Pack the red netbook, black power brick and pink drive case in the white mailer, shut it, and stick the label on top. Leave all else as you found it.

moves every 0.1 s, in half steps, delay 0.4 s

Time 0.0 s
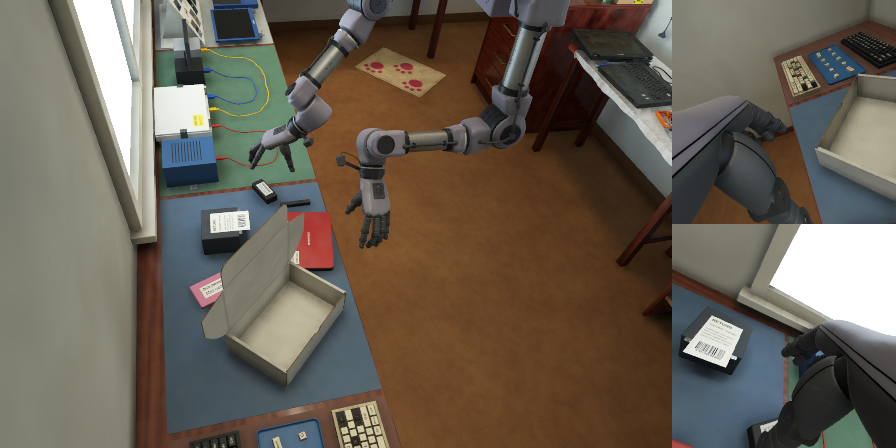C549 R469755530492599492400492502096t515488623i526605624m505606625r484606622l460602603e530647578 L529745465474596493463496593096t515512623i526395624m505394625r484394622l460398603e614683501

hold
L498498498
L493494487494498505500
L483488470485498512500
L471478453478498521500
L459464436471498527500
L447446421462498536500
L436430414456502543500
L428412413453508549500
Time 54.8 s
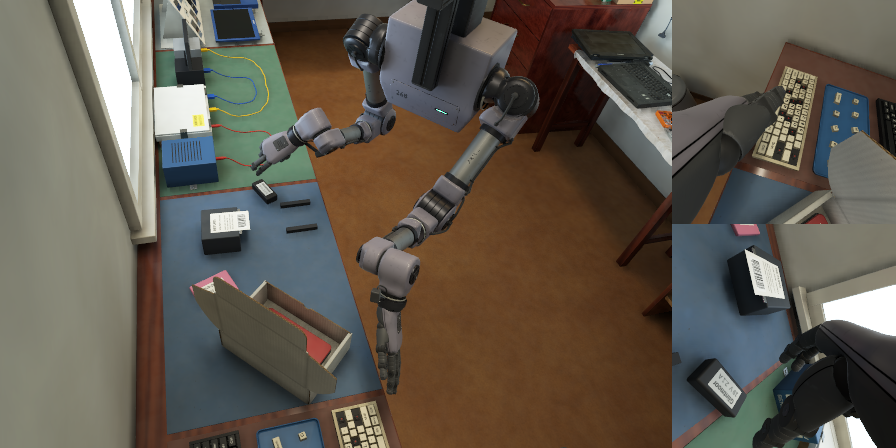C549 R465774548468586540422500437073t515504625i525592625m505592625r489540566l473537560e552753599 L529754378432571482438458566029t555396574i530357597m505347602r480355597l456380588e580736474

Rt500501500i500499500m500499500r500500499l500501500
Ll500501501
Rr500500501l500500501 Ll500498497
Rr500500501
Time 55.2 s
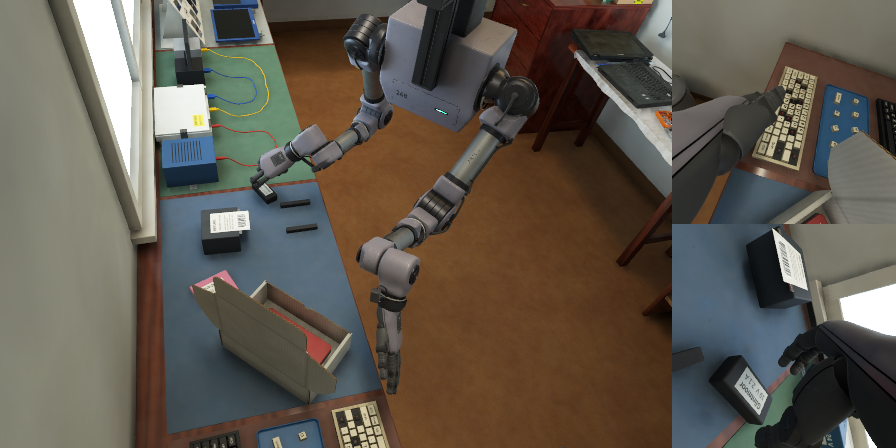C549 R463786548468586540422500437068t515505624i524589625m505588625r489540566l473537559e550753603 L529754378432571482438458566029t555396574i530357597m505347602r480355597l456380588e580736474

R500502500l500499500
R498516500
R496530498
R494538499
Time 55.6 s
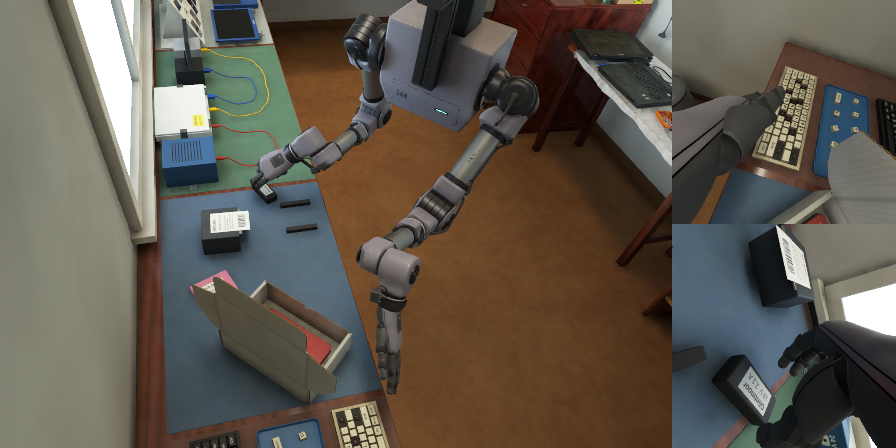C549 R462786548468586540422500437067t515506624i524588625m505588625r489540565l473538559e550753603 L529754378432571482438458566029t555396574i530357597m505347602r480355597l456381589e580736474

R494540499
R494538499
R496532500
R498518500
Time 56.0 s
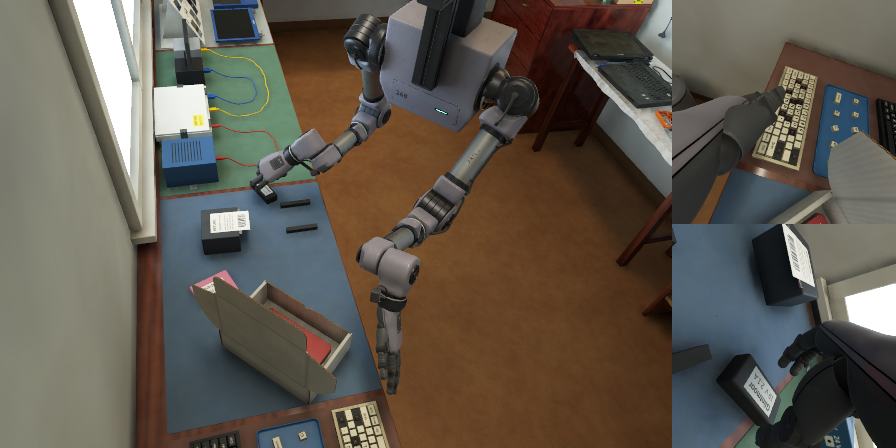C549 R462791548468586540422500437067t515506624i524588625m505588625r489540566l473537559e549753604 L529754378432571482438458566029t555396574i530357597m505347602r480355597l456380588e580736474

R500506500
hold
R500500500
Rt500503500i500498500m500498500
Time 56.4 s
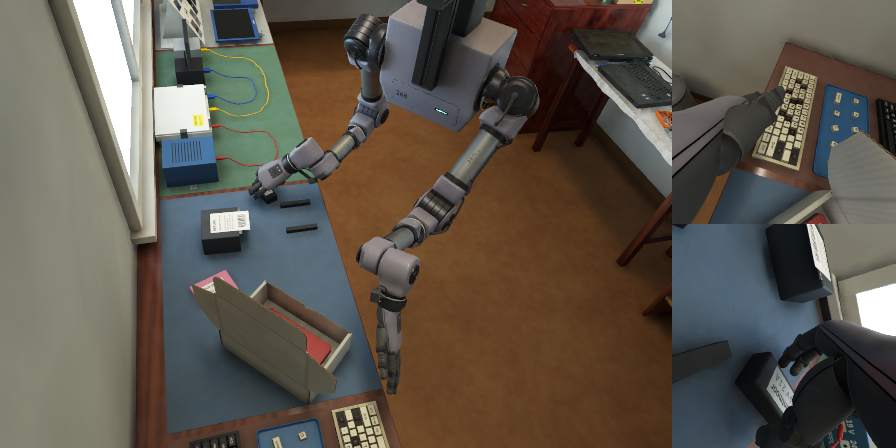C549 R461798548468586540422500437067t515506624i524588625m505588625r489540566l473537559e548753605 L529754378432571482438458566029t555396574i530357597m505347602r480355597l456380588e580736474

Rt500506500i500495500m500495500
Rt500506500
Rt500506500i500495500m500495500
Rt500505500i500495500m500495500
Rt500504500i500495500m500495500
Rt500504500i500495500m500495500
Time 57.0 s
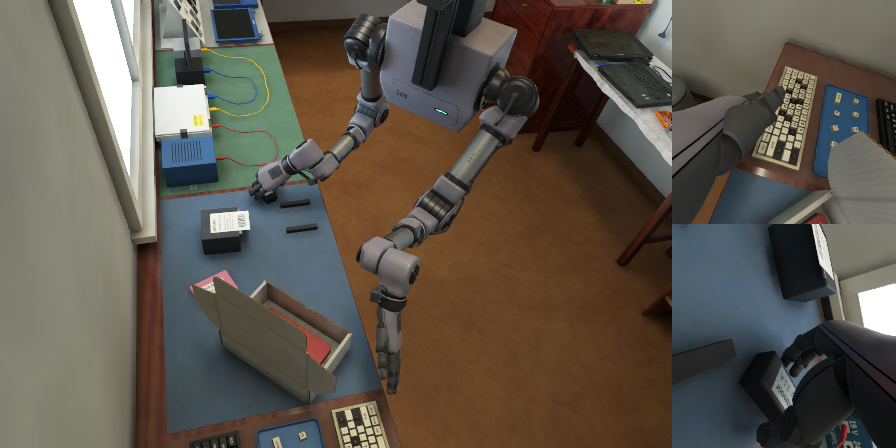C549 R461798547468586540422500437059t515510624i524584625m505584625r489540566l473537559e548753605 L529754378432571482438458566029t555396574i530357597m505347602r480355597l456380588e580736474

Rt500504500i500495500m500495500 Ll500501501
Ri500495500m500495500 Ll500498497
Rt500504500i500495500m500496500
Ri500495500m500496500
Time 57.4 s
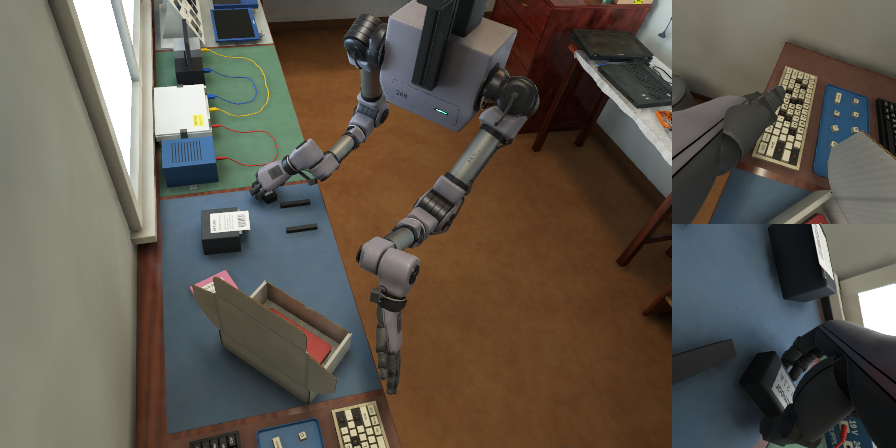C549 R461798547468586540422500437048t515515624i523578625m505578625r489540566l473537559e548753605 L529754378432571482438458566029t555396574i530357597m505347602r480355597l456380588e580736474

Rt500504500i500498500m500495500
Rt500506499i500497499m500497499
Rt501520496i499491498m500492498r500500498l500501498
Rt503533490i499484496m500486495r500500497l500500497
Rt503535489i499483496m500485495
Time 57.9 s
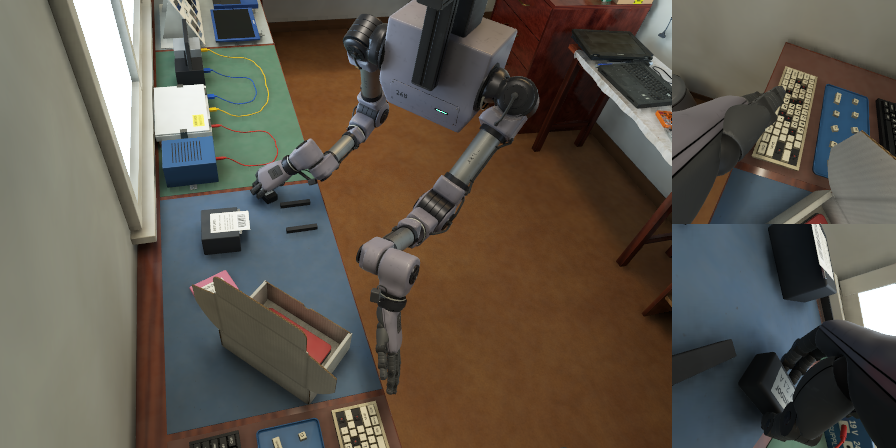C549 R461798547468586540422500437039t515518624i523573626m505572625r489540566l473537559e548753605 L529754378432571482438458566029t555396574i530357597m505347602r480355597l456380588e580736474

R500496500t503535488i498481495m500483494r500500497l500500498
R502478500r500500497l500500498
R504458500l500500498
R505440493500496500500t504534488r500500497l500500498
R503428488500492500500
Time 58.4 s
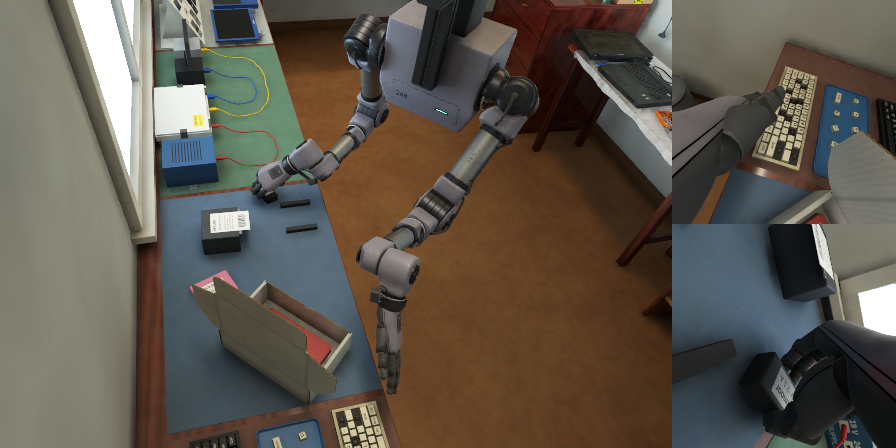C549 R461798548468586540422500437036t515521624i523572625m505572625r489540563l473537556e548753605 L529754378432571482438458566029t555396574i530357597m505347602r480355597l456380588e580736474

R497422476500486500500m500482494r500501497l500501498
R492424465500480500500
R484428449500474500500
R478436442500468500500r500501499l500501498
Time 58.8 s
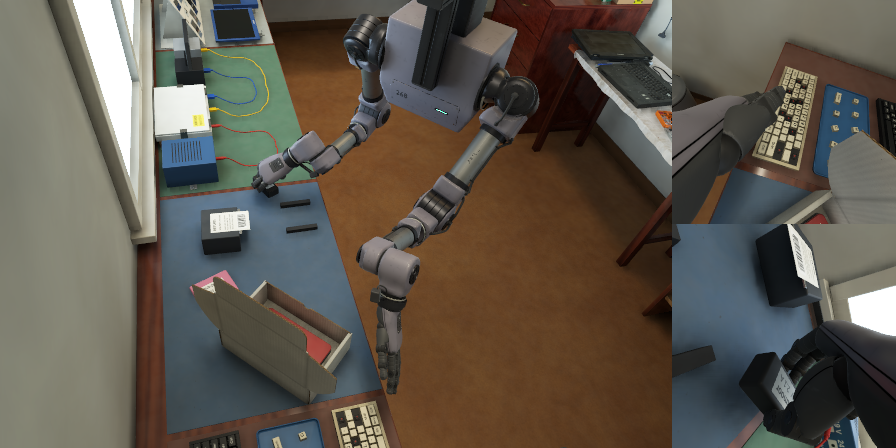C549 R462786546467586539424500435036t515521624i523572625m505572625r489540559l473538554e549753603 L529754378432571482438458566029t555396574i530357597m505347602r480355597l456380588e580736474

R473442439500464502500
R473446441500464502500
R475448440500466500500t505534488r500501499l500501499 Ll500501501
R475448438500466500500 Ll500498497
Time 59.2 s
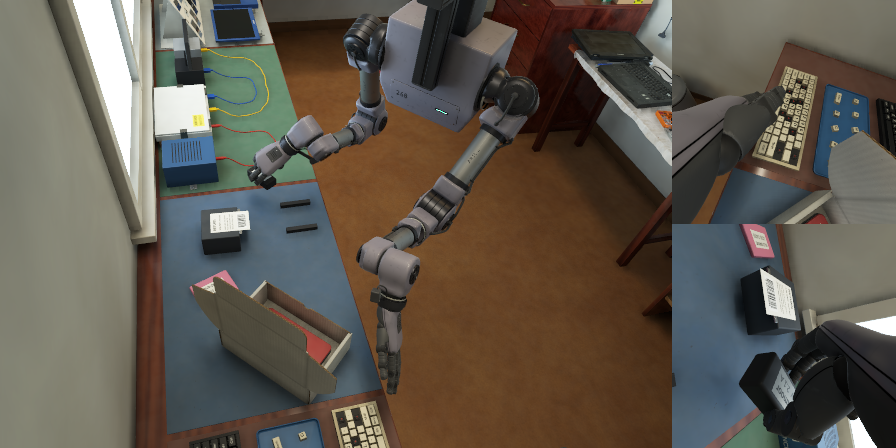C549 R458771536460586532438500422036t515521624i523572625m505572625r488541557l473539552e543757594 L529754378432571482438458566029t555396574i530357597m505347602r480355597l456380588e580736474

R473446439500464500500
R473446439500464500500
R473446441500466500500
R474450445500468498500
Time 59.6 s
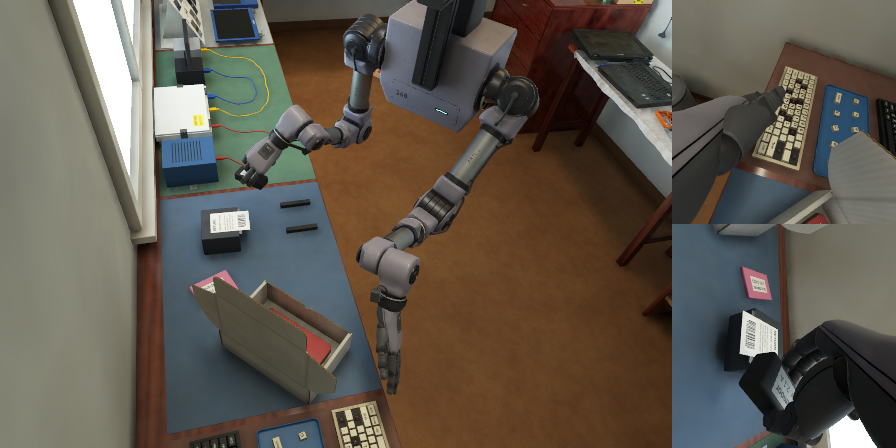C549 R453760523452585521461500408036t516521624i523572625m505572625r488542556l472540551e529759586 L529754378432571482438458566029t555396574i530357597m505347602r480355597l457381590e580736474

R479460456500474498500
R485470470498480500500
R494486485
hold
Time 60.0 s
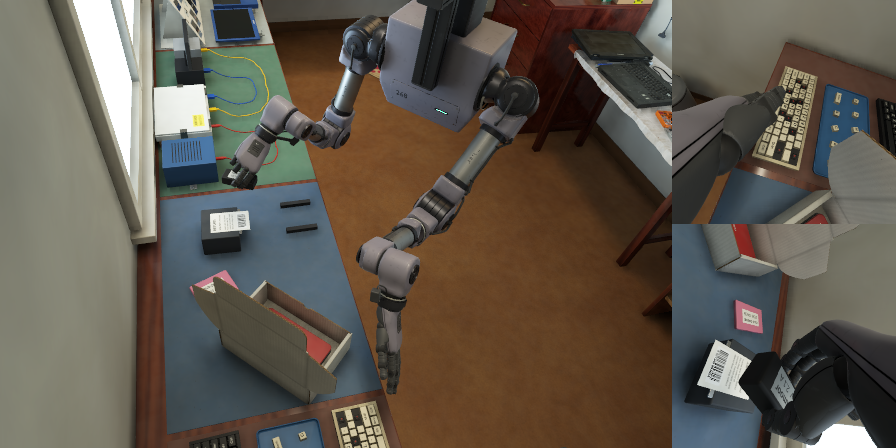C549 R447749509449586508485501401036t516521624i523572625m505572625r488542556l472540550e510757578 L529754378432571482438458566029t555396574i530357597m505347602r480355597l456380588e580736474

hold
hold
hold
hold
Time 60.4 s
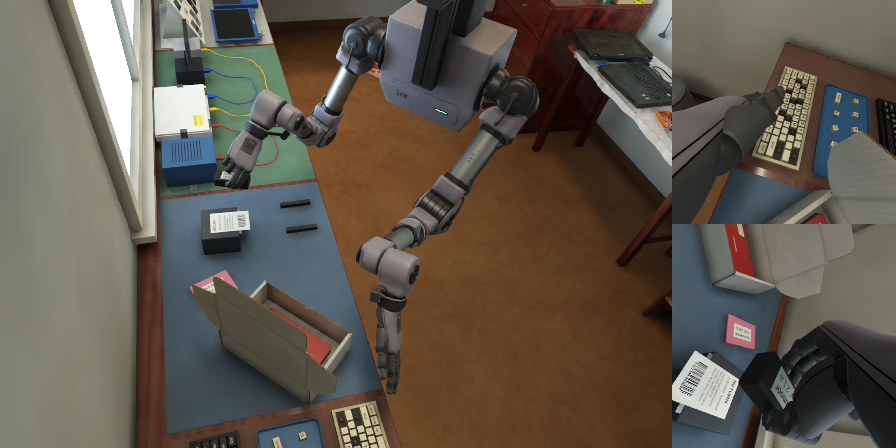C549 R445745505448586503494500400036t516521624i523572625m505572625r488542556l472540550e503755576 L529754378432571482438458566029t555396574i530357597m505347602r480355597l456380588e580736474

B500499504
B501498515
B502496531
Rt502534488r500501500 B504494546
B505493557
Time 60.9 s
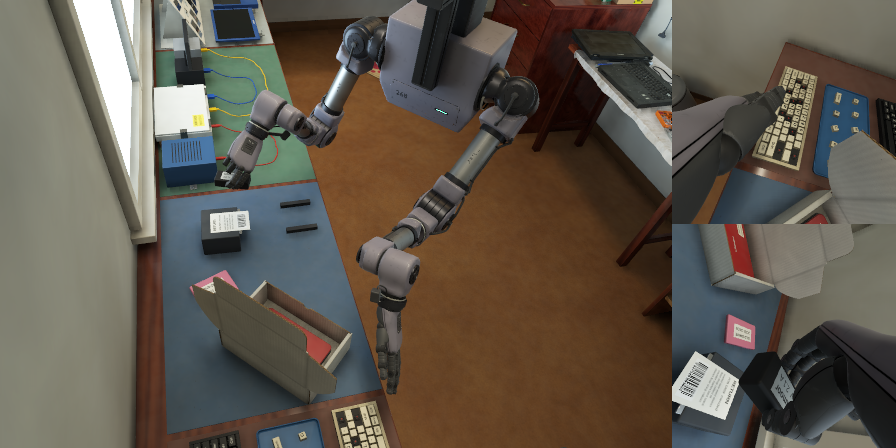C549 R445745504448586503494500400036t516521624i523572625m505572625r488542556l472540550e503755576 L529754378432571482438458566029t555396574i530357597m505347602r480355597l456380588e580736474

B505492564
B505491569
B506491573
Ll500501501 B506491570
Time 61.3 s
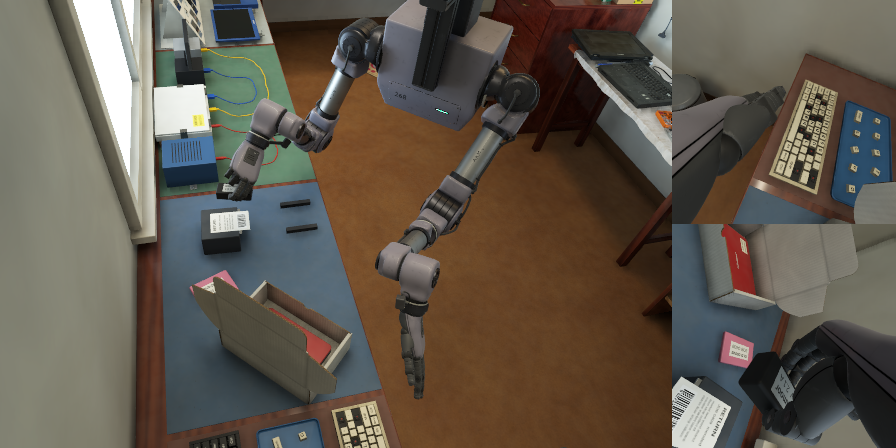C549 R449745487448585496507500400036t515521624i523572625m505572625r488543556l472540550e498755566 L549754373435571473430458558029t555396574i530357597m505347602r480355597l456380588e587736474

Ll500498497 B505492565
B504493555
B503495544
B502496530
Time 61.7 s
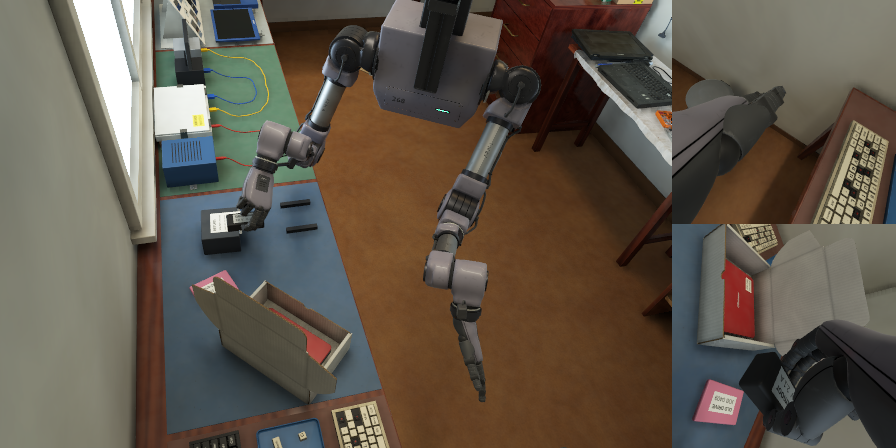C549 R462745461450586486528500404036t515521624i523572625m505572625r488543556l472540550e493755548 L584754370442571460420458542029t555396574i530357597m505347602r480355597l456380588e599736477

B501498514
hold
hold
hold
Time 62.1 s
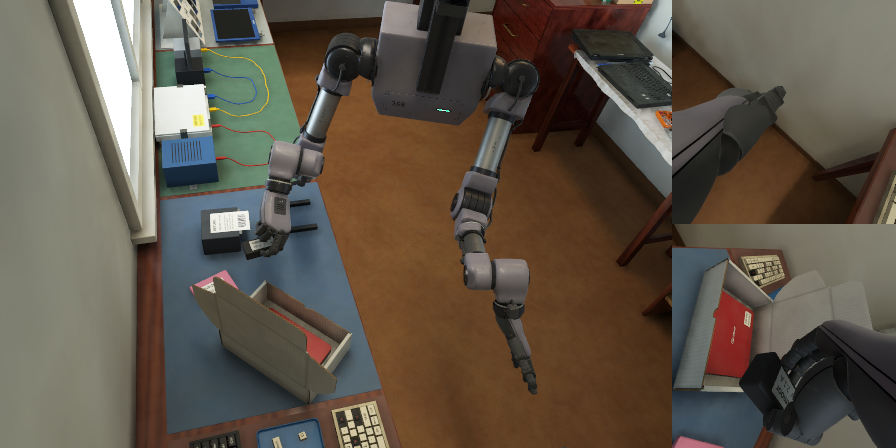C549 R473745445453586479541500409036t515521624i523572625m505572625r488543556l472540550e492755536 L606754372448571453415458531029t555396574i530357597m505347602r480355597l456380588e607736480

hold
R501510488500494500500
R501522474500486500500
R503536455500476500500
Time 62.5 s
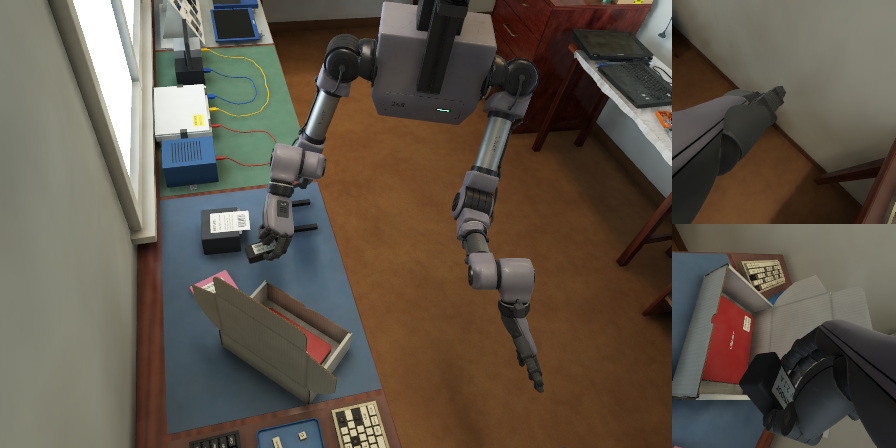C549 R473745445453586479541500409036t515521624i523572625m505572625r488543556l472540550e492755535 L607754372448571452414458530029t555396574i530357597m505347602r480355597l456380588e607736480

R506546443500470500500
R505552437500468500500t504534488m500482493
R505554435498466500500
R505554433498464500500
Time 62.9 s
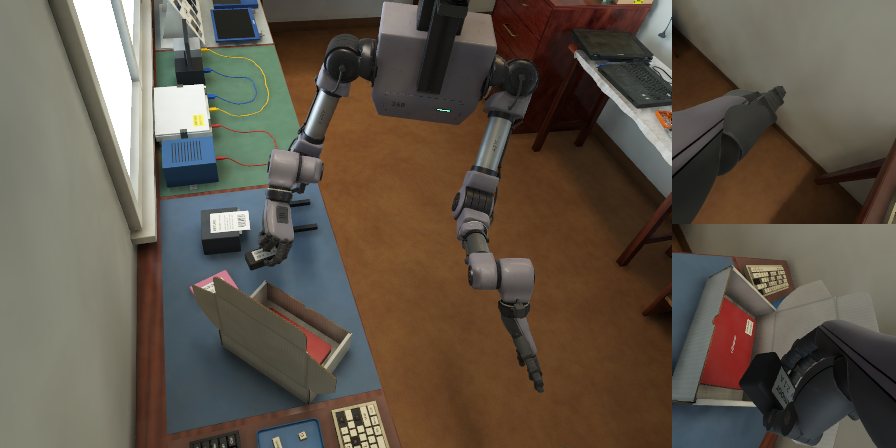C549 R473750439455586474550500414036t515521624i523572625m505572625r488543556l472540550e490754535 L607754372448571452414458530029t555396574i530357597m505347602r480355597l456380588e607736480

R505554435500464498500
R505560439500468498500
R504566447498474500500
R504570467498482500500 Ll500501501
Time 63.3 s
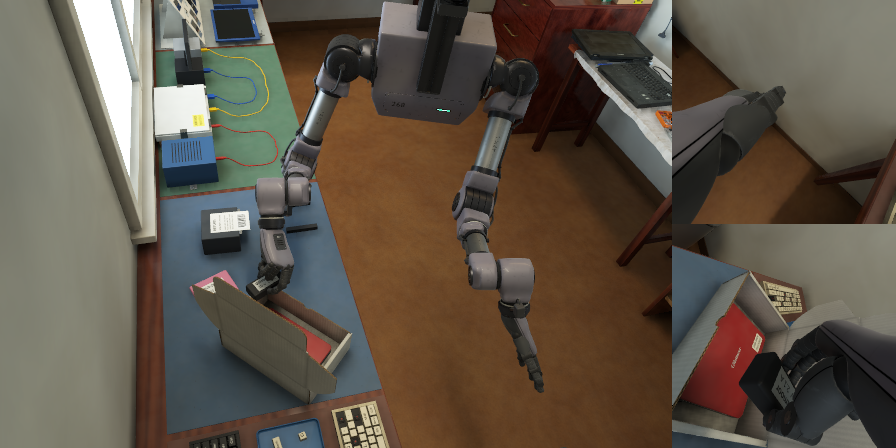C549 R475762425463586464570500429036t515521624i523572625m505572625r488543556l472540550e488752529 L607754372448571452414458530029t555396574i530357597m505347602r480355597l456380588e607736480

R502574484500490500500 Ll500498497
R501570494
R500566498
R500552502
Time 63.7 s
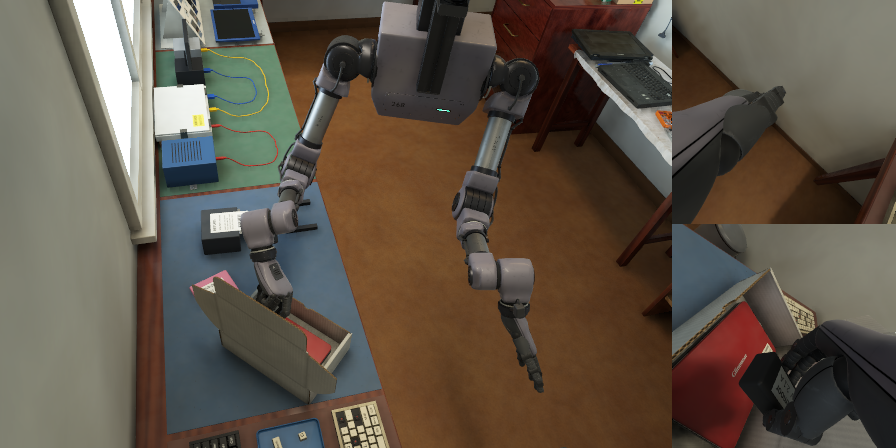C549 R476776414471586458583500444036t515521624i523572625m505572625r488543556l472540550e489750521 L607754372448571452414458530029t555396574i530357597m505347602r480355597l456380588e607736480

R500536502
R500516500
hold
hold
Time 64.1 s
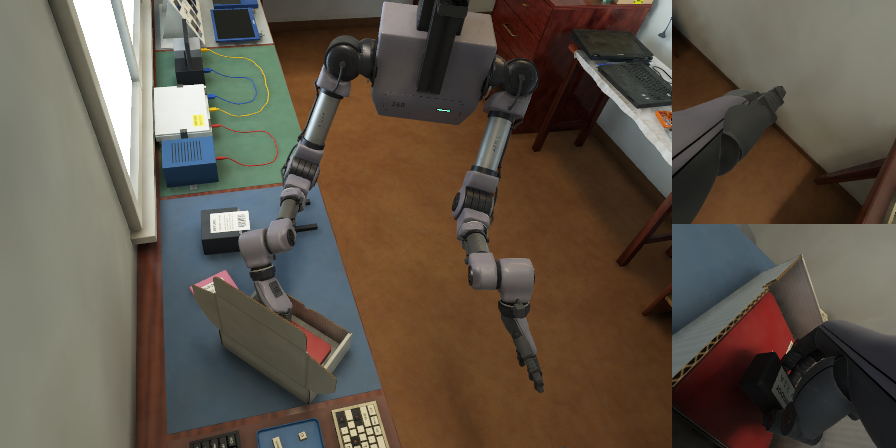C549 R476790413472586457583500445036t515521624i523572625m505572625r488543556l472540550e491751521 L607754372448571452414458530029t555396574i530357597m505347602r480355597l456380588e607736480

hold
Rt502518496i499491498m500491497
Rt499500500i500499500m500499500
Rt500499500i500501500m500501500
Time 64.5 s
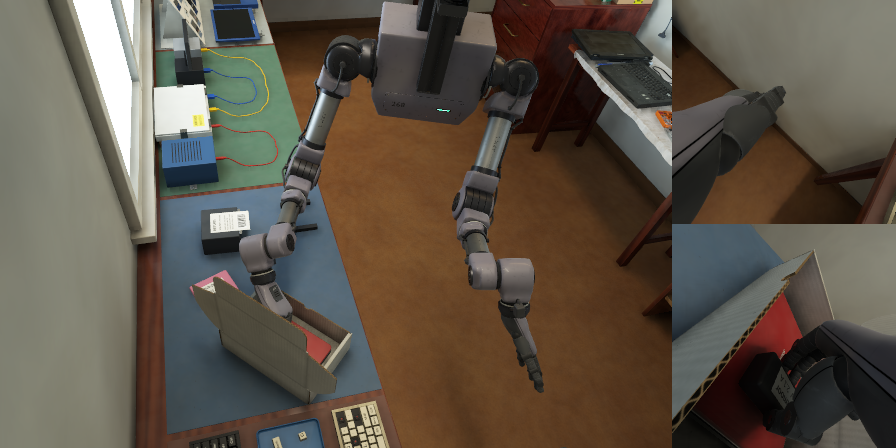C549 R476792413472586457583500445036t515521624i523572625m505572625r488543556l472540550e492751521 L607754372448571452414458530029t555396574i530357597m505347602r480355597l456380588e607736480

hold
Rt500501500i500501500m500501500
Rt500500499i500501500m500501500
Rt500496500i500505500m500505500
Rt500492500i501508500m500508500r500498504l500499504
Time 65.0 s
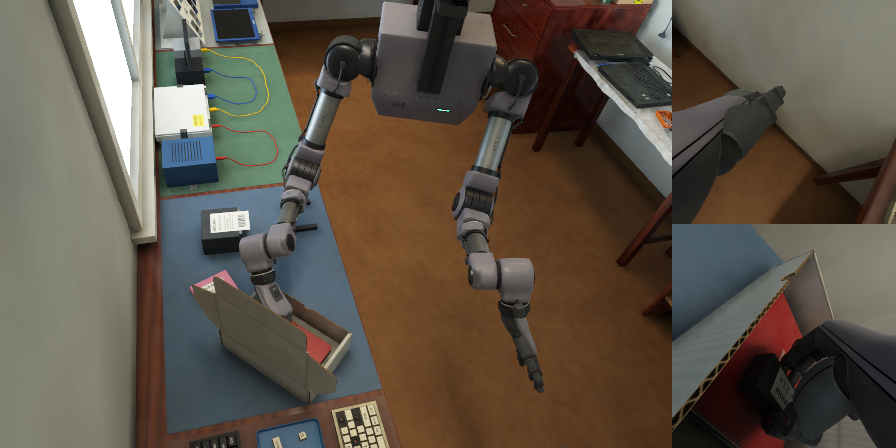C549 R476792413472586457583500445040t515518624i523573625m505573626r488543556l472540550e492751521 L607754372448571452414458530029t555396574i530357597m505347602r480355597l456380588e607736480

Rt500492500i501509500m500508500r500499505l501497505
R500502500t500496500i500505500r500499505l501498506
Ri500501500r500499505l500499505
Rr500499504l500500504 Ll500501501
R502490500r500498504 Ll500498497
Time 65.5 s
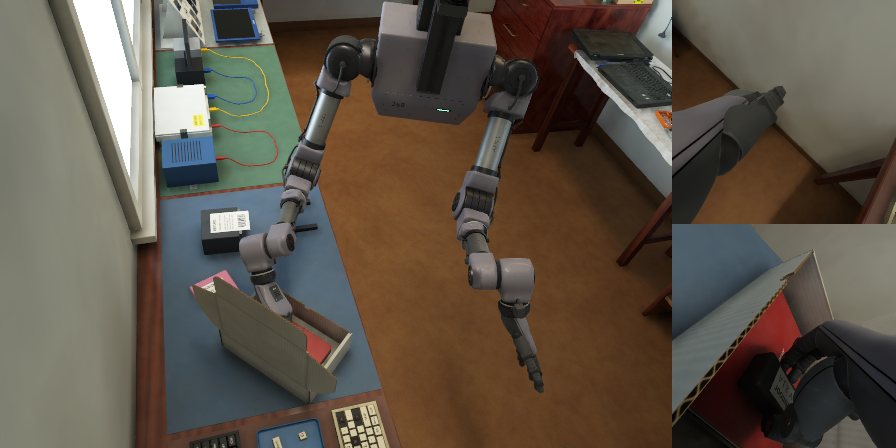C549 R476792413472586457583500445051t515513624i523580625m505580626r488542558l472539552e492751521 L607754372448571452414458530029t555396574i530357597m505347602r480355597l456380588e607736480

R500472500
R500450500
R500432500r500500501
R498418502
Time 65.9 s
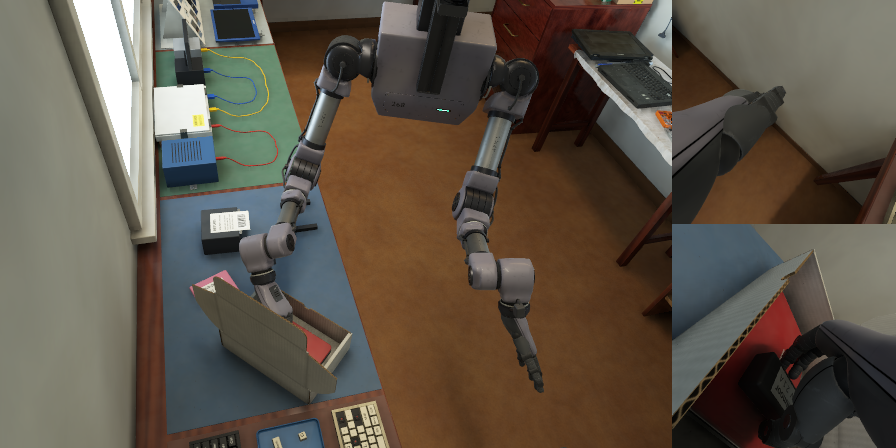C549 R476792413472586457583500445057t515511624i524582625m505583626r489541564l473538559e492751521 L607754372448571452414458530029t555396574i530357597m505347602r480355597l456381589e607736480

R495412507
R489412525504502496500
R480430553507504493500
R470442574509506491500
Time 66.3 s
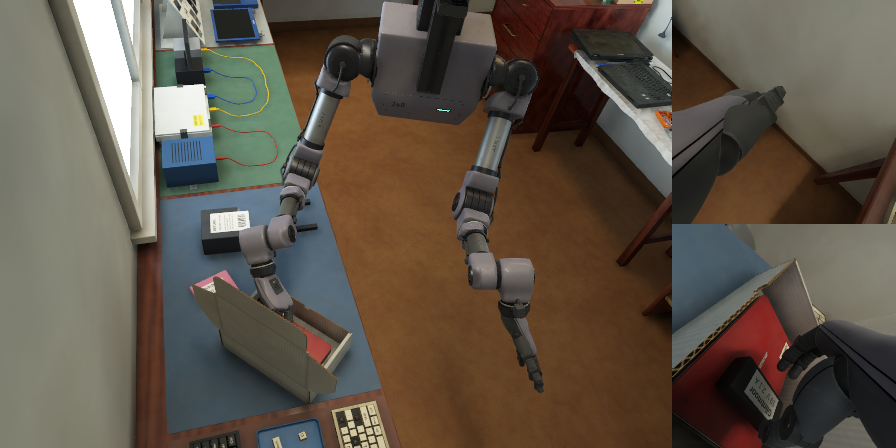C549 R476780413472586457583500445057t515511624i524582625m505583626r489540566l473538559e489750521 L607754372448571452414458530029t555396574i530357597m505347602r480355597l456380588e607736480

R467452580511508491500
R467454582511508491500
R467454580511508489500
R471462570509506489500
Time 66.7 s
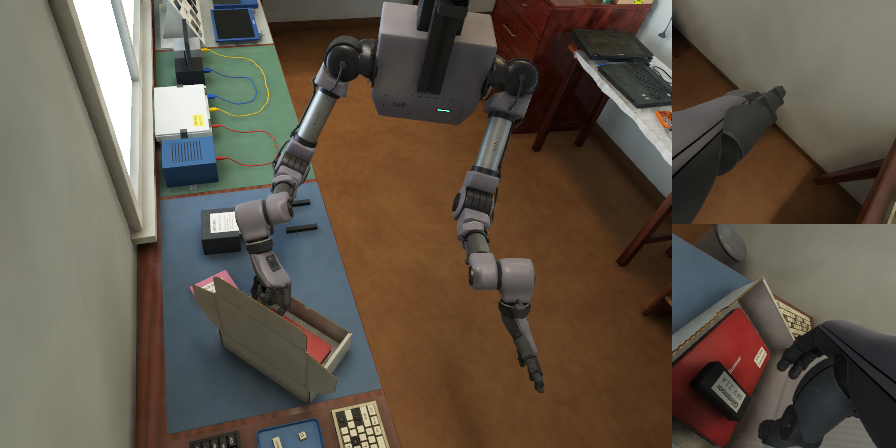C549 R473763421473588460582499443057t515511624i524582625m505583626r489540566l473538559e476747528 L607754372448571452414458530029t555396574i530357597m505347602r480355597l456380588e607736480

R478470555507504493500
R490482533506502495500
hold
R500500502
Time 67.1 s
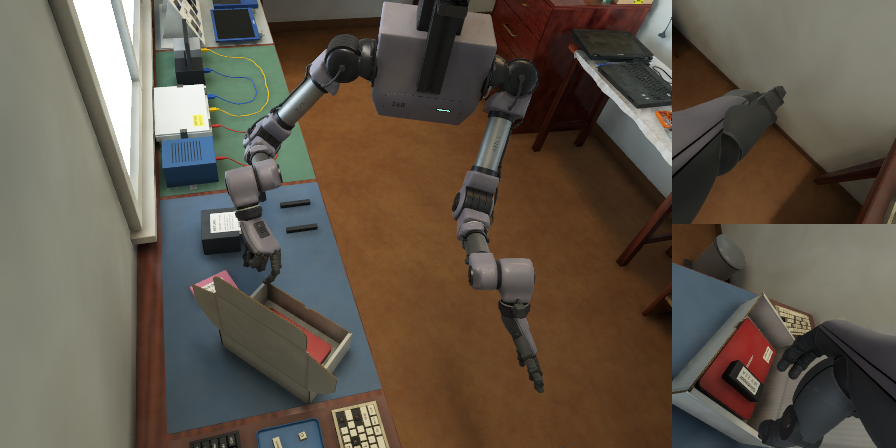C549 R466753439477592468578498438057t515511624i524582625m505583626r489540566l473538559e451730546 L607754372448571452414458530029t555396574i530357597m505347602r480355597l456380588e607736480

hold
hold
Ri500501500 Ll500501501
Rt500495501i501507501m500503500r500499505l500500501 Ll500498497
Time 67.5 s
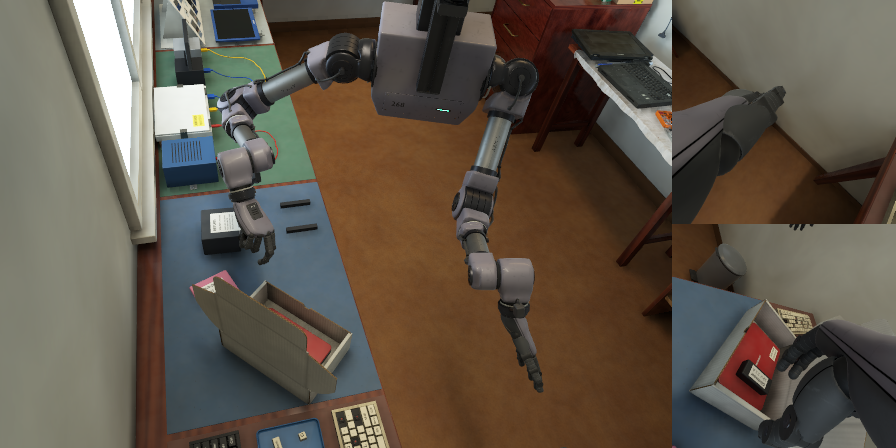C549 R464750445479594471578498437057t515511624i524582625m505583626r489540566l473538559e443719551 L607754372448571452414458530029t555396574i530357597m505347602r480355597l456380588e607736480

Rt500486501i501515501m500511501r500501524l501497514
Rt500480499i502517500m500519500r499527550l499510539
Rt500482498i502516498m500520499r496554550l492543548
Rr495564530l487564530
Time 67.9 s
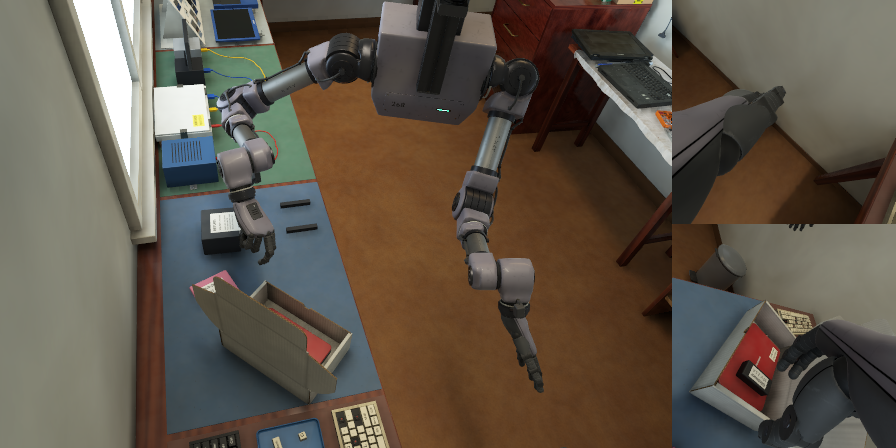C549 R464750445479594472578498437059t515510624i524584626m505583626r489540567l473538559e443718551 L607754372448571452414458530029t555396574i530357597m505347602r480355597l457381590e607736480

Rr497537509l489551508
Rm500502500r498517498
Rr499508498l498510495
R492506501502502498500t500501500i500499500m500499500r499506498l499505497
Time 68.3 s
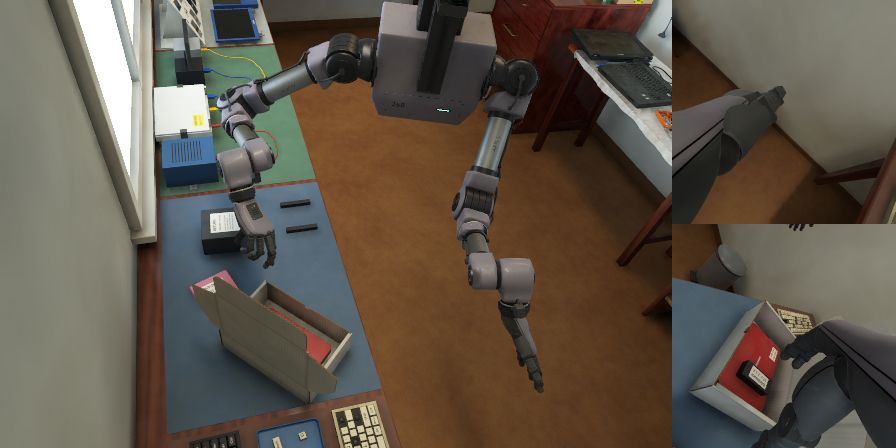C549 R464750445479594472578498437096t515489623i526605625m505605625r486586623l466573610e443719551 L607754372448571452414458530029t555396574i530357597m505347602r480355597l456380588e607736480

R478516504505506493500l499504498
R459528509511508491500
R439540511515512486500
R429548512518514482500
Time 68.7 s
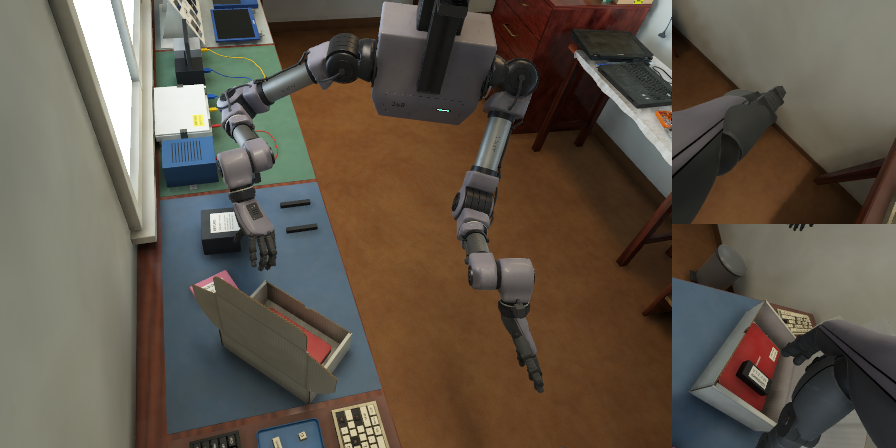C549 R464750445480594472577498436096t515488623i526605625m505606625r484605622l461598605e442718551 L607754372448571452414458530029t555396574i530357597m505347602r480355597l456380588e607736480

R425552514518514482500
R423556514520516482500
R423558514520516484500
R435562509517514486500
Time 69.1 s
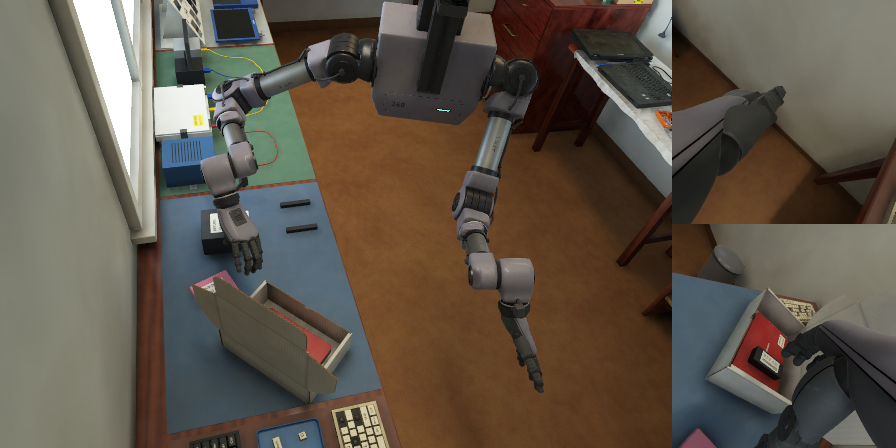C549 R452758448488598483571497430096t515489623i526604624m505605625r484606621l460601604e439713552 L607754372448571452414458530029t555396574i530357597m505347602r480355597l456380588e607736480

R448570504515510486500
R466576500511508491500
R485574492508506495500
R497566490 Ll500501501
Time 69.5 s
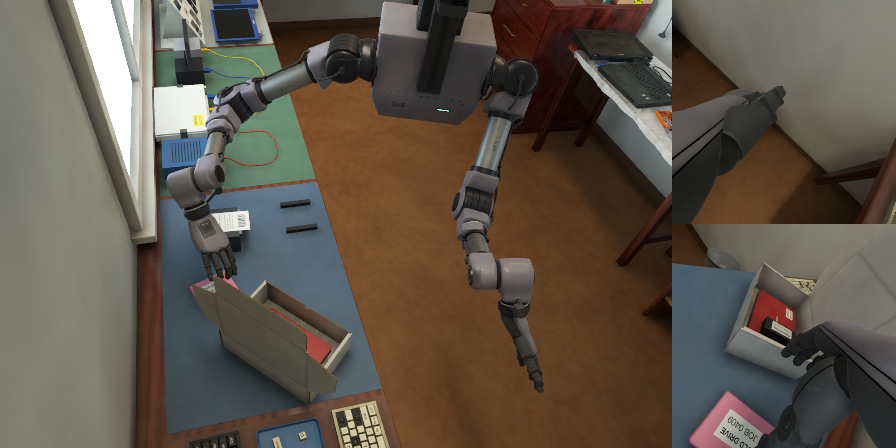C549 R437771451500600498563498422096t515489623i526604624m505605625r484606621l460601604e442718547 L607754372448571452414458530029t555396574i530357597m505347602r480355597l456380588e607736480

R505552489502502500500 Ll500498497
R505534493
hold
hold
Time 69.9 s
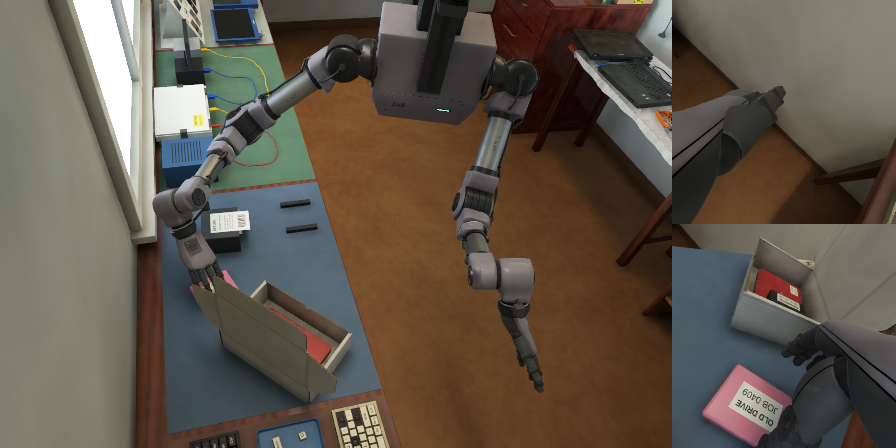C549 R432787451506600504559499420096t515489623i526604624m505605625r484606621l460601604e451728537 L607754372448571452414458530029t555396574i530357597m505347602r480355597l456380588e607736480

hold
R500500500
hold
hold
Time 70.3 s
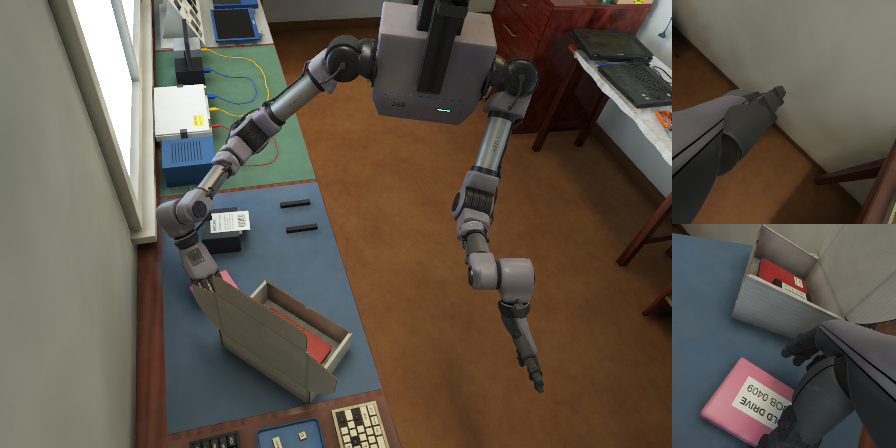C549 R433791450506600504559500419096t515489623i526604624m505605625r484606621l460601604e453730535 L607754372448571452414458530029t555396574i530357597m505347602r480355597l456380588e607736480

hold
hold
hold
hold
hold
hold
hold
hold
hold
hold
hold
Ll500501501
Ll500498497
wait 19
Ll500501501
Ll500498497
hold
hold
hold
hold
hold
